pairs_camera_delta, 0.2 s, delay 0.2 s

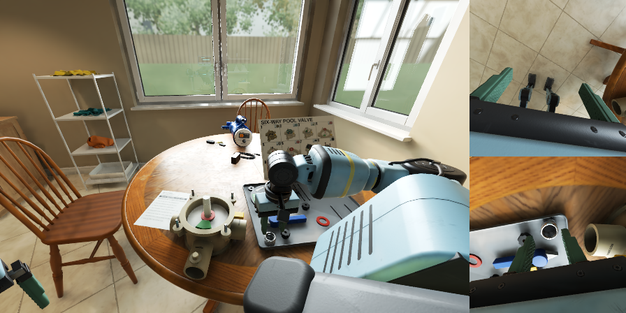R 114 214 542, 0 89 46, -99 8 -15, 45. L -350 256 251, 0 89 45, 56 -38 74, 110. Base. Head -56 27. Camera 1270, 0 -89 -45

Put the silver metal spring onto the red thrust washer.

R: position x=-1 y=+30 z=+21 rotation rx=-0.1 ry=-7.9 rz=-4.1 | L: position x=+0 y=+0 z=+0 | base forward=+0 left=+0 turn_left=+0.0 | head pan=+0.0 tilt=-0.1
